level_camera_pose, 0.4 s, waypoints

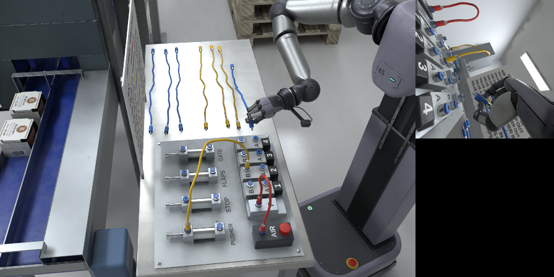R 112 786 804, -73 68 -5, -56 -64 -53, 3, tips 15 28 90, 15 48 91, 5 38 52, -8 36 47. Base. Camera 893, -1 73 69, 100 1 0
R528697451427568495444436447003t500500500i500500500m500500500r500500500 B500500500

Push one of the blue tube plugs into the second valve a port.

R530688441411544488485447416000t500507497i501494497
